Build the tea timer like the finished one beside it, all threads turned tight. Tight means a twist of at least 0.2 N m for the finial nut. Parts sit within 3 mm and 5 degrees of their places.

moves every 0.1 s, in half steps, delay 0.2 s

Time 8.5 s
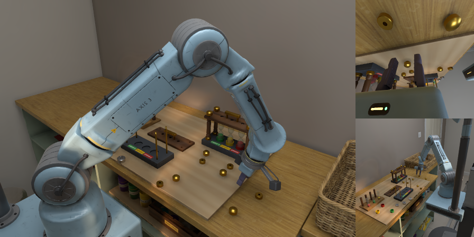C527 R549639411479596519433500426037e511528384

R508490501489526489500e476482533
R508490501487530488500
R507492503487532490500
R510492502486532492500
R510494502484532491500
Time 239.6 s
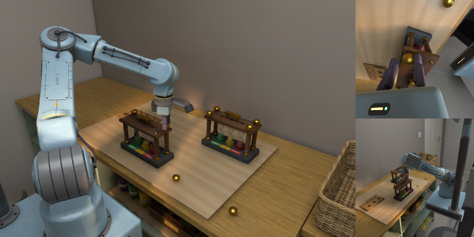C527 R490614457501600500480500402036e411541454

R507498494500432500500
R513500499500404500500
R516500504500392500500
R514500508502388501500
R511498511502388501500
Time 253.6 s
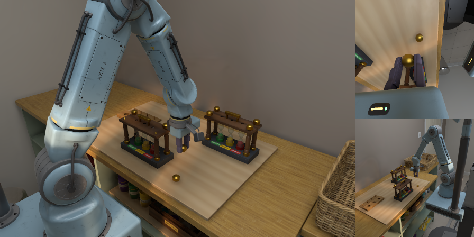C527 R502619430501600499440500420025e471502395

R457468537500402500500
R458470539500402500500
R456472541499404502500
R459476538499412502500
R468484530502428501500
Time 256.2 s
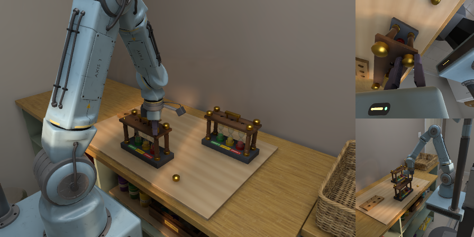C527 R481614447500600500475500403025e461500399

R493504508500612500500
R494504510500610500500
R497504512498610499500
R500504511500608500500
R502504512500612500500
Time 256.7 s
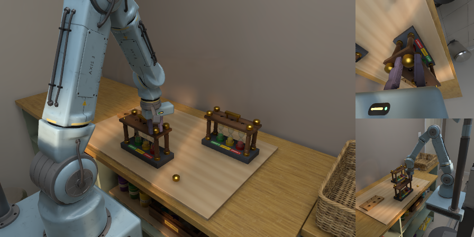C527 R479614449500600500404500472025e456500403

R504504510499612502500e480506524
R506504511500616500500e480506524
R509504510498618499500e484506524
R510504506499616502500e485506522
R513504505500616500500e483506521
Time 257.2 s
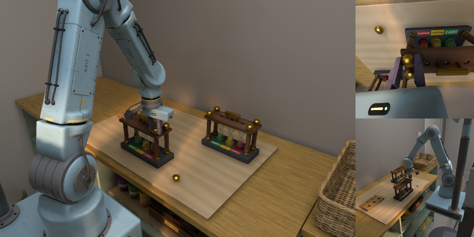C527 R479614452500600500428500570025e451501408

R514504503498616499500
R513504499500618500500
R512504496500618500500
R511504494498614499500
R510504491498616499500
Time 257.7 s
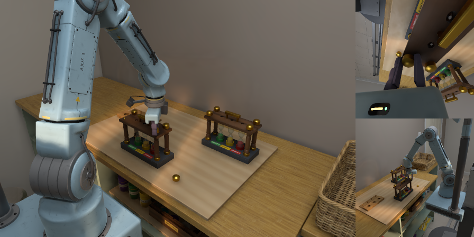C527 R482614453500600501519500598025e447502412

R508504490500616500500
R506504490500616500500
R503504488500614500500
R501504487500614500500
R498504488497614501500
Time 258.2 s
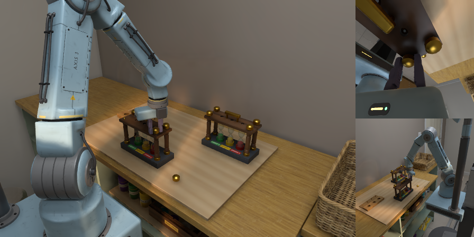C527 R484614451500600501596500529025e440503416

R496504490497614501500
R493504491500614500500
R490504492500614500500
R490504494498616499500
R491504496498592499500
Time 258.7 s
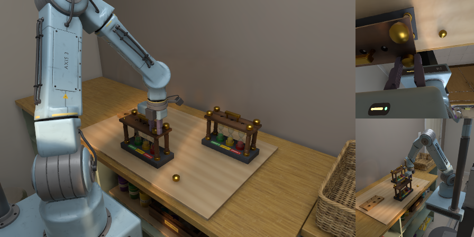C527 R484614448500600500571500429025e430507422

R496504499498544499500
hold
hold
R500504500500500500511
hold
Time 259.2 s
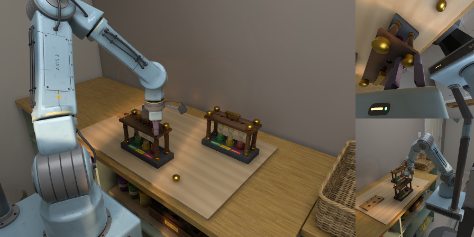C527 R482614447500600500516500401025e422511428

hold
hold
R500498500500498500500
R503496497500480500500e495504502
R507492494500458500500e497502501
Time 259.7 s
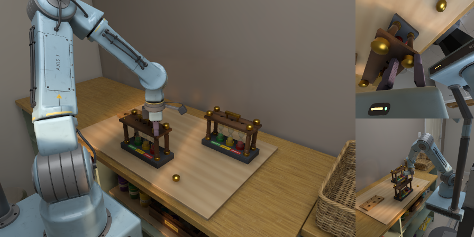C527 R482615447500600500516500401036e422511428

R511494500500428500500e521486485
R513498505500398500500
R513500510502386501500
R510500513502386501500
R507500516500388500500
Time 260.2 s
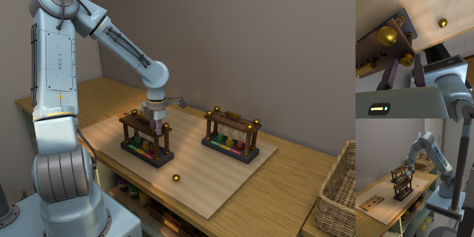C527 R484613447500600500564500424036e426509425

R503500519500384500500
R500500517502384501500
R496498516502384501500
R492498514500386500500
R488500514500386500500
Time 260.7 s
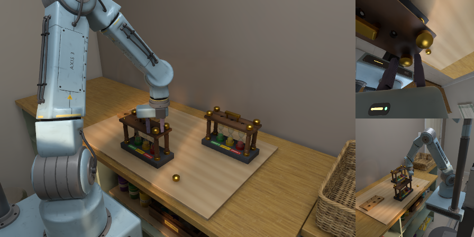C527 R486614451500600501597500523036e438504418

R486502509500386500500
R485500505500386500500
R484500502499386502500
R483500500499386502500
R484500496502386501500
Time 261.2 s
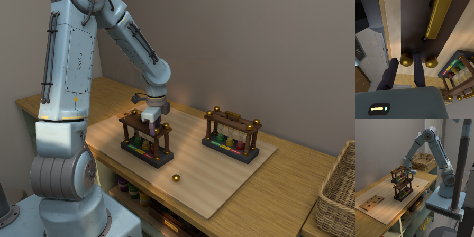C527 R483613454500600500524500597036e445502413

R486500492502386501500
R487500488500386500500
R490500487500386500500
R493500484500388500500
R496500483500388500500
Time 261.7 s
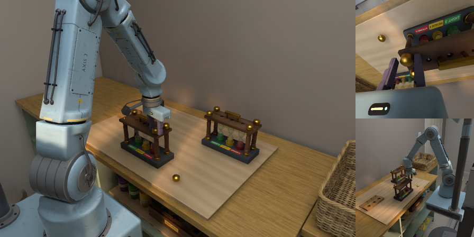C527 R478614453500600500418500557036e451500407

R500500485500392500500
R502500484500394500500
R506500485502394501500
R509500488501396503500
R511500489500396500500
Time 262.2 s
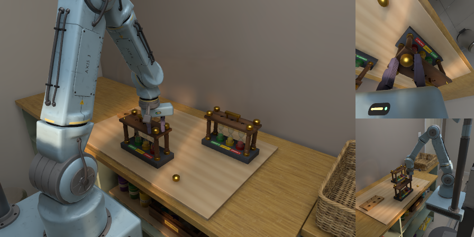C527 R478614449501600499406500467036e454499402

R514500493500396500500
R513498494500396500500
R516500498500398500500
R514500501499400502500
R510500506499416502500
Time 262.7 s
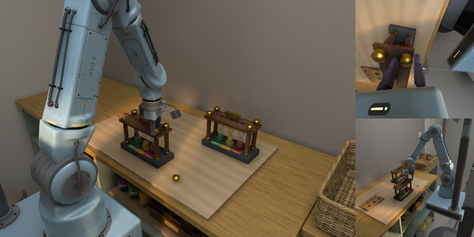C527 R481613446501600500476500403036e459499398

R505502509502438501500
R501502507502468501500
R501500503500492500464
hold
hold
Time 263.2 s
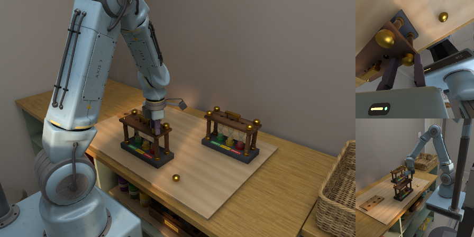C527 R483614447501600500542500409036e464501397

hold
hold
hold
R498500499500510500500
R494500498500550500500
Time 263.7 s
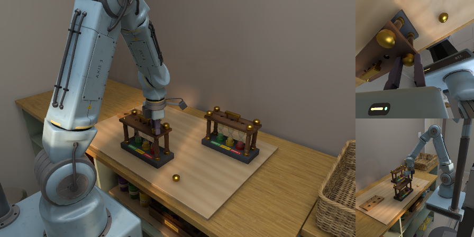C527 R483614448501600500542500409025e464501397

R490500498500590500500
R489500500500608500500
R488500502500606500500
R490500504500610500500e472498517
R491500507498608499500
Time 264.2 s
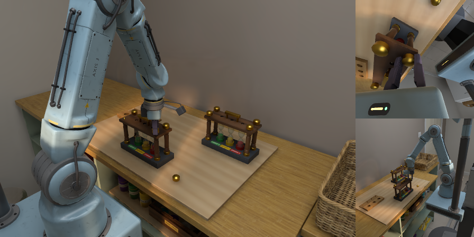C527 R481614447500600500487500401025e461500399

R493500508498608499500
R494500510500608500500
R497500512500608500500
R499500513498610499500
R502500512498610499500
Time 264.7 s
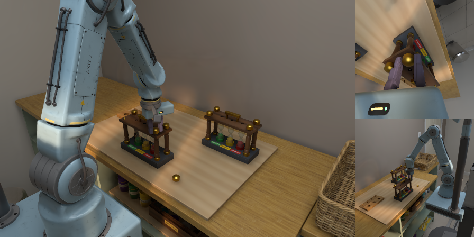C527 R479614449500600500408500461025e454500403

R504500512500614500500
R506500511501612498500
R510500508498612499500
R512500507498614499500
R513500505498614499500
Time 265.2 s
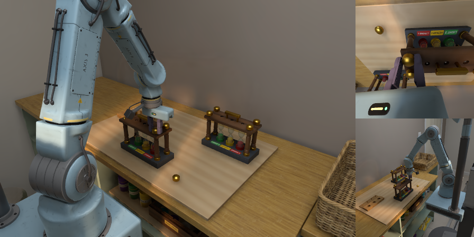C527 R479614452500600500421500562025e450501407

R514500501498612499500
R513500499498614499500
R514500497498616499500e474508522
R513502494498614499500
R510502491498612499500
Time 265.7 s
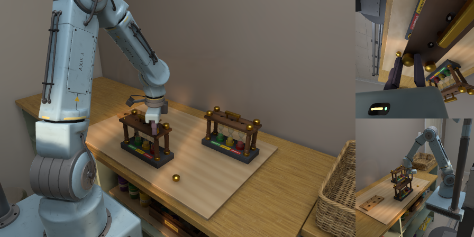C527 R482614453499600500518500598025e446502412

R509502488498612499500
R507502488498614499500
R503502486498616499500
R501502487498612499500
R497502486500616500500
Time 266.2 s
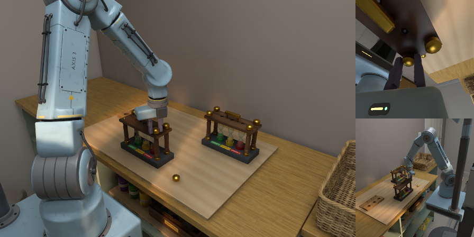C527 R485614451500600501598500520025e436505418

R494502487500612500500
R494502489497616501500
R490502492497612501500
R490502494498614499500
R491502496499586497500
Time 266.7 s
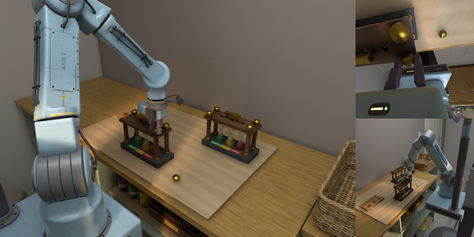C527 R484614448500600500562500422025e424510426

R496502499499536497500
R500502500500508500500
R500502500
R500502500500500500511
hold
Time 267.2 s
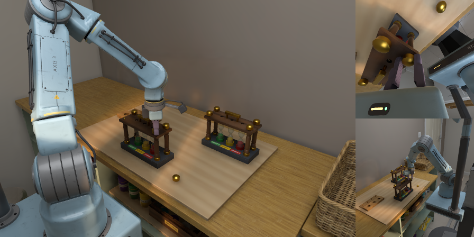C527 R482614447501600500518500402025e418514431

hold
hold
R499500502500498500500
R503500499500486500500e498504506
R507498494500468500500e503502503
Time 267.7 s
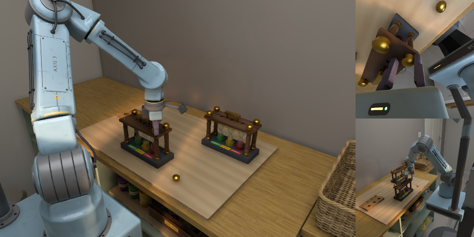C527 R482614447501600500518500402036e418514431

R510498497500440500500
R512500503500408500500
R513500510500390500500
R512498513502384501500
R507498514501386503500
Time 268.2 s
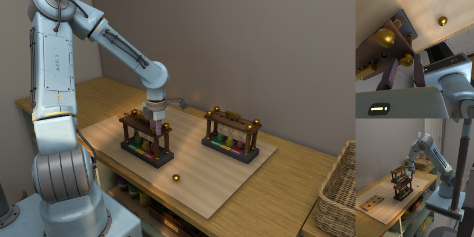C527 R484614447501600500559500419036e423511428

R502500516500384500500
R500500517500386500500
R496500516500386500500
R494500515502386501500
R490500515502384501500
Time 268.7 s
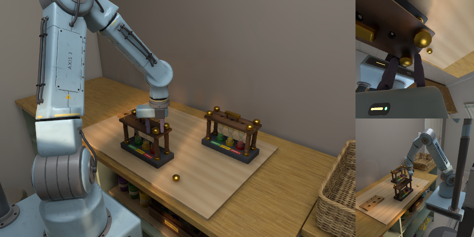C527 R486614451500600500596500527036e438505419

R487498510500384500500
R484500507500386500500
R483500504499384502500
R483500500500384500500
R484500496500386500500
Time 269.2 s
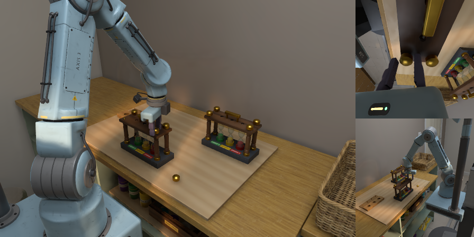C527 R483614454500600501530500595036e444503414

R483500493500384500500
R487500490500384500500
R488500487500384500500
R493500484501388503500
R495500485501388503500
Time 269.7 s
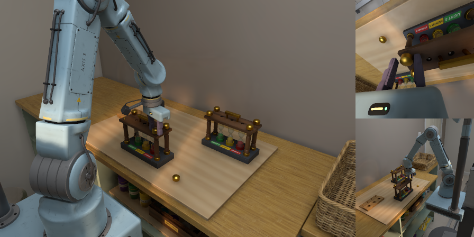C527 R478614453500600499421500561036e449501408

R498500484500390500500
R502500484500394500500
R506500485500396500500
R510500487502394501500
R509500488502394501500
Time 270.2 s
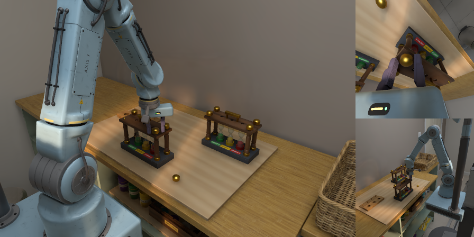C527 R477614449500600499404500472036e453500403

R512500492500396500500
R513500494500396500500
R516500498500394500500
R516500498500398500500
R511500504499410502500
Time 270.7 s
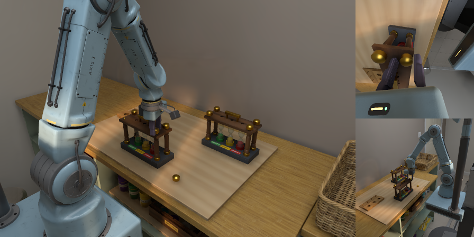C527 R480614446501600500473500404036e459499399

R507500509499426502500
R503500510502454501500
R500500504502484501464
hold
hold
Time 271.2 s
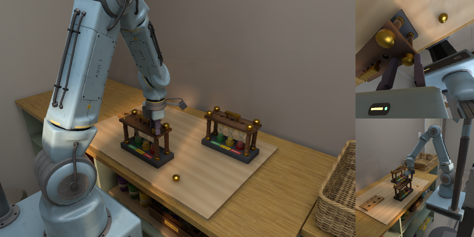C527 R483614447501600500545500411036e464500397

hold
R501500498500502500500
R498500499500534500500
R493500497498578499500
R490500498498604499500
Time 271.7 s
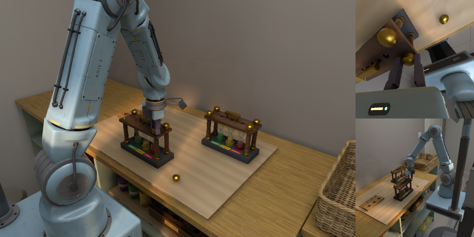C527 R483614448500600501546500411025e464501397

R489500500500606500500
R490500503500602500500
R491500505498606499500
R491500505498608499500
R494500509498606499500
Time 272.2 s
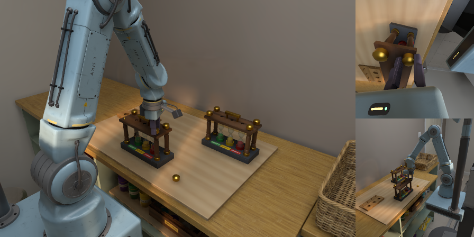C527 R480614447500600500461500408025e459500400

R496500509498610499500
R498500510498608499500
R500500511500610500500
R502500512499614497500
R504500510498612499500e478504523
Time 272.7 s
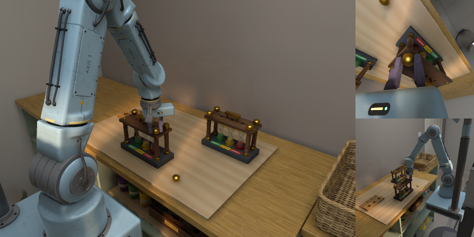C527 R478614450499600500400499497025e453500405

R509500510498616499500
R510502508498616499500
R513502505500614500500
R514502503498614499500
R513502501498612499500
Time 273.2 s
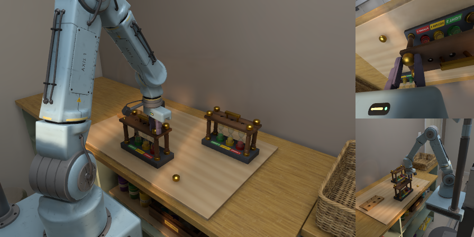C527 R480614453499600500451500587025e448501410

R513502499498614499500
R513502494498614499500
R512502492498616499500
R510502491498616499500
R509502488498614499500
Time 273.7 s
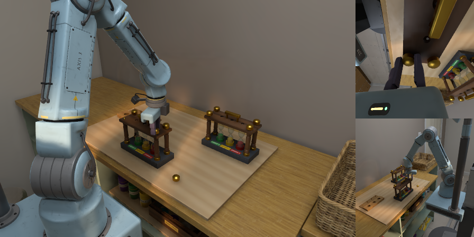C527 R483614453499600501545500589025e444502414

R505502487498614499500
R503502486498612499500e462514526
R501502487498614499500e457516528
R496502488498614499500e456518530
R494502489500614500500e452522533
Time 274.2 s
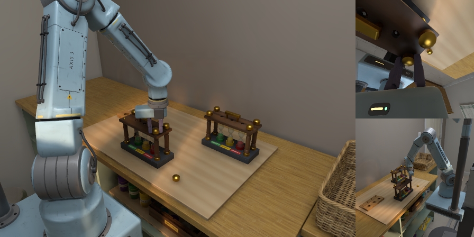C527 R485614450500600501600500500025e435505419

R493502491500616500500e448528538
R490502492498614499500e446534539
R491502494498606499500
R494502498498564499500
R498502499498520499500
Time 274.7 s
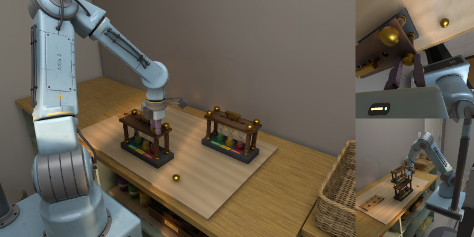C527 R483614447500600500536500407025e419513430

R500502500500504500500
hold
hold
R500502500500498500511
hold
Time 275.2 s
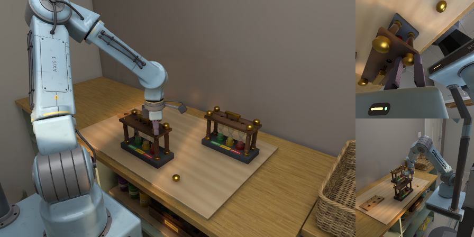C527 R482614447500600500518500402025e417515431

hold
hold
R500500500500498500500
R503500497500482500500e500504506
R507500494500458500500
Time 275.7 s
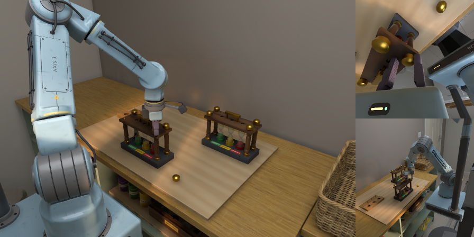C527 R482614447501600500518500402036e418515431

R512500498500426500500
R514500503500400500500
R513498512500390500500
R509498514502386501500
R507500516502390501500
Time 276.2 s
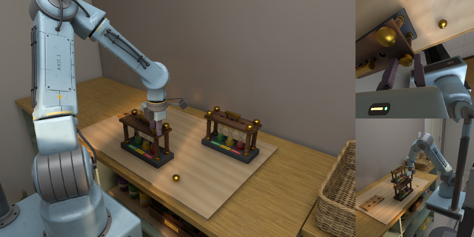C527 R484614447501600500565500424036e424511428

R504500517500388500500
R498500516500388500500
R494500515502388501500
R492498514502386501500
R490498513500388500500
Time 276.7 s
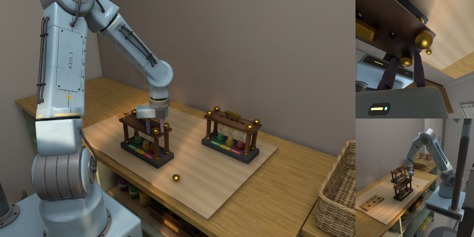C527 R486614451500600500598500520036e436505420

R487500510500386500500
R484500507500388500500
R484500502500390500500
R485500500500390500500
R484500496499390502500
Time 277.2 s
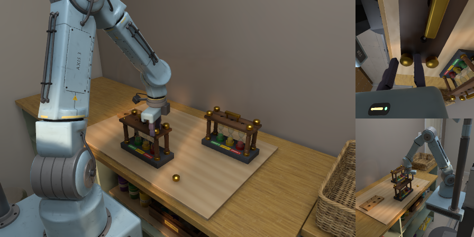C527 R482614454500600500517500599036e445502413

R485500494499390502500
R487500490500388500500
R488500487500388500500
R491500486502390501500
R495500485502388501500
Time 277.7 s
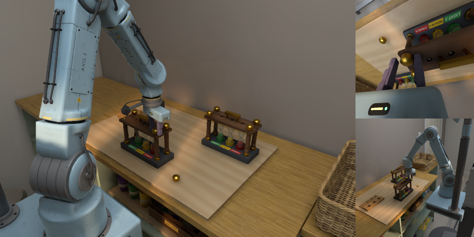C527 R478614453500600499422500563036e449501408

R500500483500392500500
R502500484500392500500
R506500485500394500500
R508500486500392500500
R509500488501396503500
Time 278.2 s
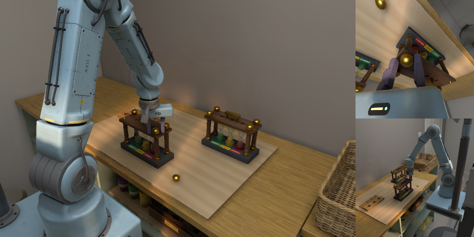C527 R478614448500600499407500464036e454499403

R512500492501398503500e513500488
R515500495500398500500
R514500497500396500500
R513500499500404500500
R510500506502424501500
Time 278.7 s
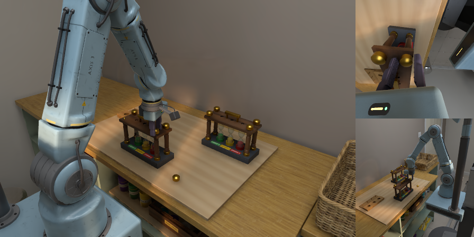C527 R481614446501600500480500402036e459500399

R504500510502450501500
R502500505500478500500
R500500500500496500464
hold
hold
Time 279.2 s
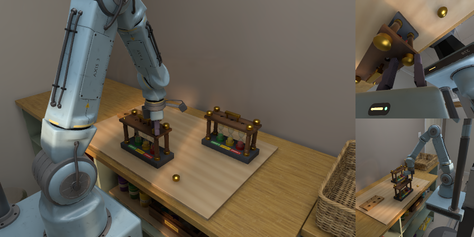C527 R483614447501600500530500405036e462500398

hold
hold
hold
R498500499500524500500
R494500498500566500500
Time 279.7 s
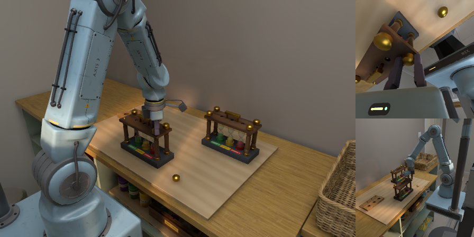C527 R482614447501600501530500405025e462500398

R490500498498596499500
R489500500498604499500
R490500503500604500500
R491500505500608500500
R493500508498606499500
